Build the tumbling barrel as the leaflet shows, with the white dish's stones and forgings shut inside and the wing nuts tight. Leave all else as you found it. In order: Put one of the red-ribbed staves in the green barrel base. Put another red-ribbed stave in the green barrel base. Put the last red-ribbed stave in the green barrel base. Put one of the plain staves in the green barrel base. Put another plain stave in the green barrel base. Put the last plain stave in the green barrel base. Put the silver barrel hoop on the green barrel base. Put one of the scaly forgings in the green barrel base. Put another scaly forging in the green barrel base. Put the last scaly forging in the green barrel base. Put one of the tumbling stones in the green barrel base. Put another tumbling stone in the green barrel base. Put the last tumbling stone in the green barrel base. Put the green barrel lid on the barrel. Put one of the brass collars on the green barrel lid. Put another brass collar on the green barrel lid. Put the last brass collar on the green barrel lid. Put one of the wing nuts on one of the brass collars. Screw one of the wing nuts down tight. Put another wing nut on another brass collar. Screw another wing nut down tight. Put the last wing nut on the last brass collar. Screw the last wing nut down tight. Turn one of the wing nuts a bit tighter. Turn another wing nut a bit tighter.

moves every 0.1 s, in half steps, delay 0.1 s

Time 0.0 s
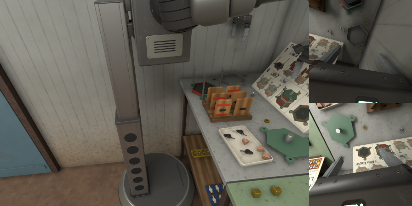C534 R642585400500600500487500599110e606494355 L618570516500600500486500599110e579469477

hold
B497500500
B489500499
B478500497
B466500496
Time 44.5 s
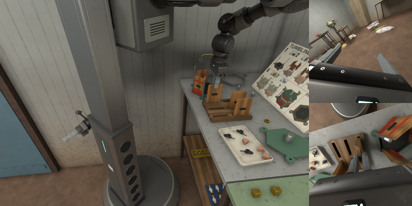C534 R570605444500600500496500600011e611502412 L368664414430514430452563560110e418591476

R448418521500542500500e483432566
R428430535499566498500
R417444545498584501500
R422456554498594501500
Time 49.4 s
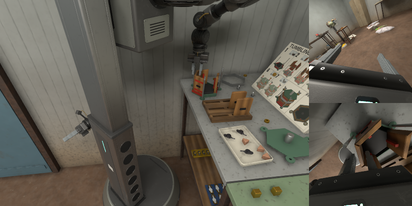C534 R556611488500600500593500462030e591505453 L368664414430514430452563560110e418591476

R525442466500520500500
R538454445500530500500e540460444
R554474423498542501500e549474423
R562490409498550501500e554490407
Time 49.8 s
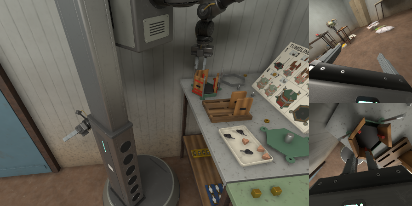C534 R561599480500600501585500448030e599496442 L368664414430514430452563560110e418591476

R567502402498554501500e554502394
R567508402500554500500e546506388
R567514402500556500500e539508383
R566518403500554500500
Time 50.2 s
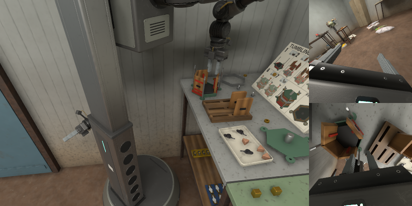C534 R575599460500600501559501419034e609496419 L368664414430514430452563560110e418590476

R566520403498554501500
R566522403498554501500e515528369
R560522413499548498500e508528380
R550520425499540498500
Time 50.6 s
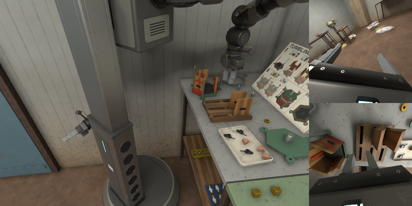C534 R588604441499600500525500403034e612501393 L368664414430514430452563560110e418591476

R536514449499528498500
R522508470500518500500
R509504488500508500500
R503502496
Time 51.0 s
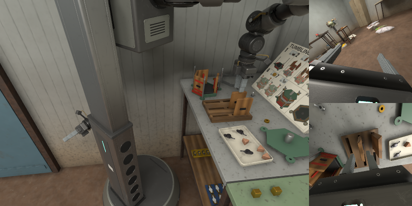C534 R595606431500600500506500400034e612502383 L368664413430514430452563560110e418591476

hold
hold
R500508500500502500500
R501516502
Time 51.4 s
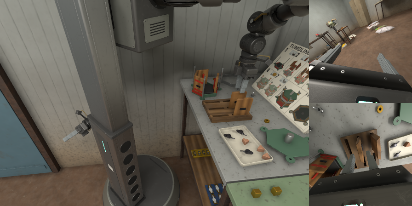C534 R595607431500600500506500400034e612503383 L368664414430514430452563560110e418591476

R501522502
R503522501
R500522500
R500518500500500500466
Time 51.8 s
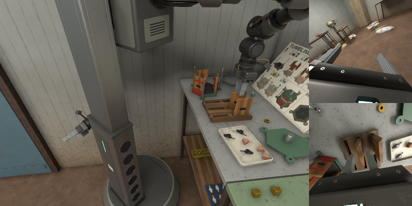C534 R596612431500600500505500400034e612506384 L368664414430514430452563560110e418591476

hold
hold
hold
hold
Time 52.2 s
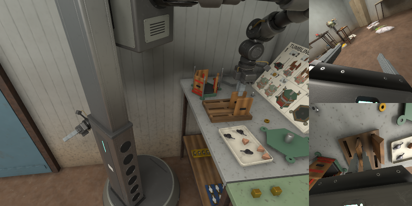C534 R596613431500600500505500400011e612506385 L368664414430514430452563560110e418591476

hold
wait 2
R498486501
R498468501
R500442504
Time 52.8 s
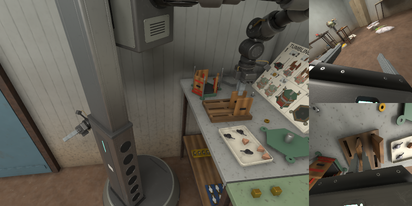C534 R595610431500600500505500400011e612505384 L368664414430514430452563560110e418591476

R499420512e502448499
R497408531500498500500
R491408555
R482418580498496501500
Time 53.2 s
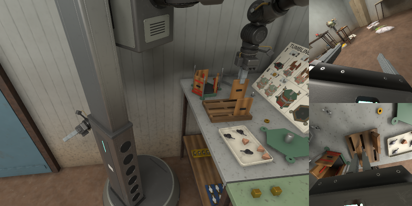C534 R595593436500600501506501400011e612494386 L368664413430514430452563561110e418590476

R470426596498494501500
R454434600500492500500e490450608
R440438594500494500500
R427448579500494500500
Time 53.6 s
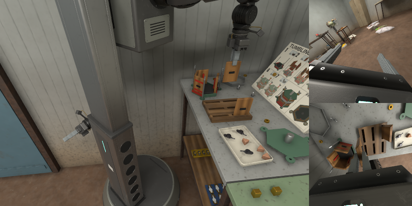C534 R588580453500600500510500401011e612487401 L368664414430514430452563560110e418590476

R424466562500494500500
R437502543
R455544527
R475586513
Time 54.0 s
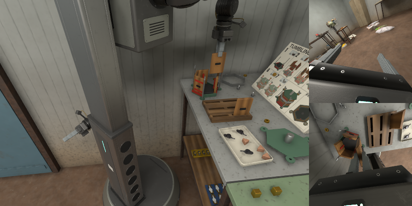C534 R573578466500600500513500401011e607484422 L368664414430514430452563560110e418591476

R491612505e498580526
R500614500e497580515
R502600499
R499574498
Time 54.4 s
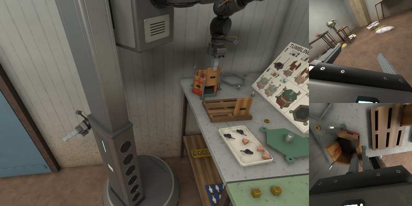C534 R572598466499600499513499401011e607497426 L368664414430514430452563560110e418591476

R499546498
R502522499
hold
hold
